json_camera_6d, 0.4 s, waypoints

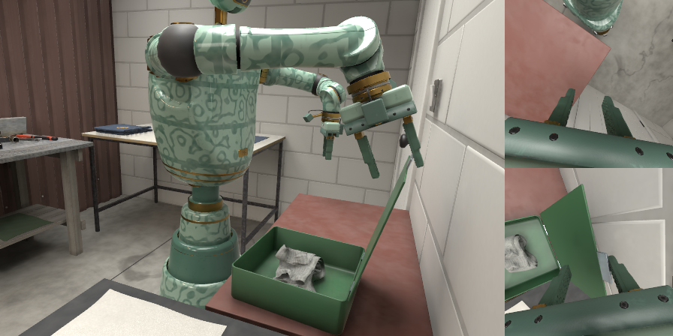R 240 -5 556, 33 94 3, 83 -27 -49, 60. L 270 -48 1197, -4 97 24, 4 -24 97, 45. Base. Camera 1201, 4 -97 -24
{"right": {"position": [0.240, -0.005, 0.556], "rotation": [0.454, -0.187, 0.871, 0.828, -0.272, -0.490], "gripper": 0.060}, "left": {"position": [0.270, -0.048, 1.197], "rotation": [-0.998, -0.048, 0.030, 0.041, -0.243, 0.969], "gripper": 0.045}, "base": [0.000, 0.000, 0.000]}

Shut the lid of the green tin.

{"right": {"position": [0.166, -0.022, 0.591], "rotation": [0.433, -0.250, 0.866, 0.827, -0.271, -0.492], "gripper": 0.060}, "left": {"position": [0.270, -0.048, 1.197], "rotation": [-0.998, -0.048, 0.031, 0.041, -0.242, 0.969], "gripper": 0.045}, "base": [0.000, 0.000, 0.000]}
